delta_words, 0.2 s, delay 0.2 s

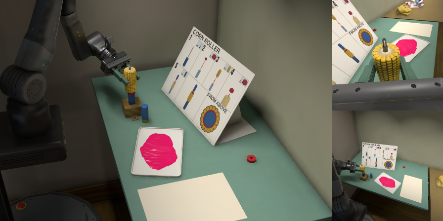R -135 967 1535, 66 34 -67, -71 0 -70, 47. Base. Camera 1125, 0 59 81, 100 0 0

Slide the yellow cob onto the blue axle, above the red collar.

R left 1 down 2 tipaway 0 close 3 B500500500
